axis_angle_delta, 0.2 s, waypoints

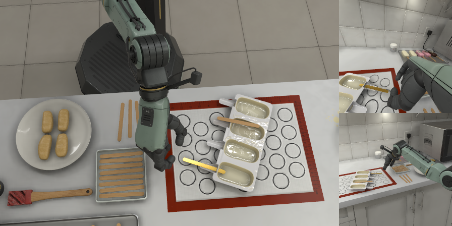R 388 647 60, -11 45 -89, 96 27 1, 14, tips 22 32 129, 23 78 131, 8 53 90, -14 48 80. Camera 568 782 865, -29 -25 -93, -66 75 0

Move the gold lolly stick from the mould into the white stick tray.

position: 0.6 0.0 -1.2; rotation: 0.57 -0.04 0.82 1.2; gripper: 1.3; thumb: 0.0 0.1 -0.1; index: 0.0 -0.1 0.0; middle: 0.0 0.0 0.0; ring: 0.0 0.0 0.0
